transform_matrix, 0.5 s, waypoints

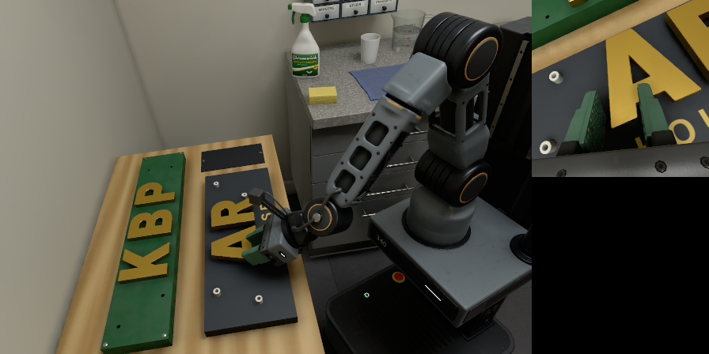R 510 -81 916, 65 -47 -60, -59 -81 -1, 35. Base. Camera 654 380 1523, -29 -70 -65, -89 45 -9
matrix: 0.475 -0.590 0.652 0.510 -0.358 -0.807 -0.469 -0.081 0.803 -0.011 -0.595 0.916; gripper: 0.035
base: 0.000 0.000 0.000

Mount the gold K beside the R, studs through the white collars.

matrix: 0.559 -0.427 0.711 0.552 -0.273 -0.904 -0.329 -0.111 0.783 -0.010 -0.622 0.948; gripper: 0.032
